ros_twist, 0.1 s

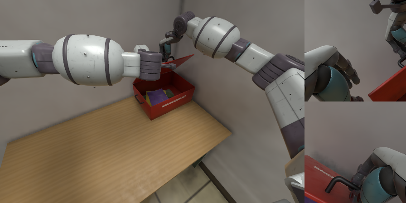R 845 -264 1182, -3 -3 -100, 95 31 -4, 0, tips 22 50 151, 31 67 154, 6 67 153. L 689 -82 1242, 57 5 -82, -81 -7 -58, 29, tips 21 -33 153, 30 -83 155, 6 -83 155. Base. Head -12 45. Camera 117 -18 1545, 69 -15 -71, -21 -98 0

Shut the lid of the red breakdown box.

right_twist: {linear: {x: -0.055, y: -0.013, z: -0.045}, angular: {x: 0.06, y: -0.07, z: 0.03}}
right_gripper: {position: 0.000}
right_thumb: {thumb_x: 0.000, thumb_y: 0.000, thumb_z: 0.000}
right_index: {index_x: 0.000, index_y: -0.010, index_z: -0.004}
right_middle: {middle_x: 0.002, middle_y: -0.011, middle_z: 0.000}
left_twist: {linear: {x: -0.113, y: 0.106, z: 0.003}, angular: {x: -0.05, y: 0.16, z: -0.11}}
left_gripper: {position: 0.033}
left_thumb: {thumb_x: -0.002, thumb_y: 0.015, thumb_z: 0.000}
left_index: {index_x: 0.000, index_y: 0.000, index_z: 0.000}
left_middle: {middle_x: 0.000, middle_y: -0.016, middle_z: 0.000}
cmd_vel: {linear: {x: 0.000, y: 0.000}, angular: {z: 0.00}}
head: {pan: 0.00, tilt: 0.00}
